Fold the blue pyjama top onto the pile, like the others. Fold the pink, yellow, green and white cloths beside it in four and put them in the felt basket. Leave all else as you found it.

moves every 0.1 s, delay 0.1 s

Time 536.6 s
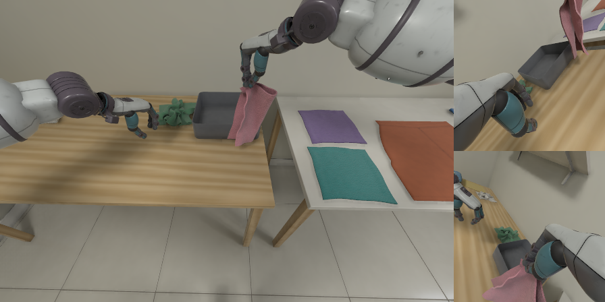C549 R515568386489598514442483580000t519550652i531558653m506566654e637535302 L425608374500600509456508411031t522467653i530416654m506416654e335538262 E500549

R499499510501506500500 L504497503e502495505
R499500505500503500500 L503498502500499500500
Rm500496498
hold
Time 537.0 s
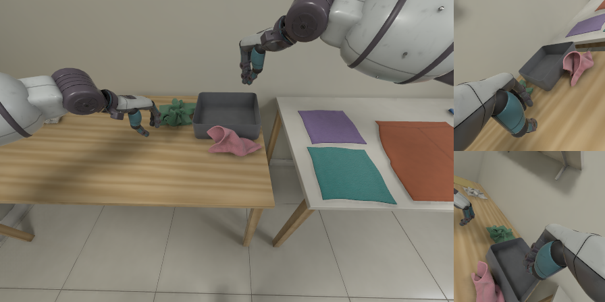C549 R515568390491598515449483584000t518551652i531558653m506562652e634535305 L426608376500600509458508410031t522467653i530416654m506416654e336537265 E500549

hold
Ri498488493
hold
hold
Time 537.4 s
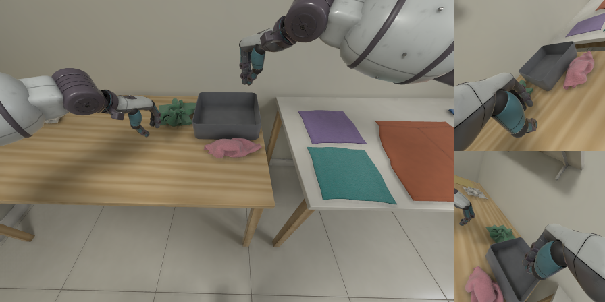C549 R515568390491598515449483584000t519552652i532559654m506563652e634535305 L426608376500600509458508410031t522467653i530416654m506416654e336537265 E500549

Rt505520492i496489494m500496498
Rt503512495i497494497m500498499 B500501500
Rt502504498i498498499m500501501 B500504500
Rt502497501i500502501m500503502 B500508500
